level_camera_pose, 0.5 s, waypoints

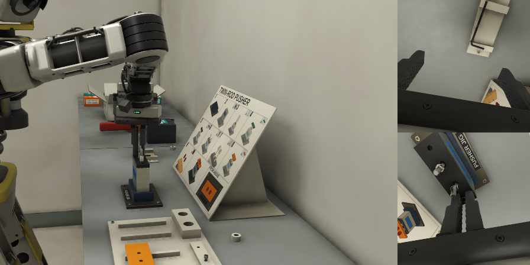R -148 320 1174, 0 100 0, -100 0 6, 7. L -197 294 1461, 0 100 0, 97 0 26, 110. Base. Camera 436, 1 22 98, 100 -3 0
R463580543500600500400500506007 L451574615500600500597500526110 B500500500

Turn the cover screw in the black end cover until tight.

R463580543500600500400500496022
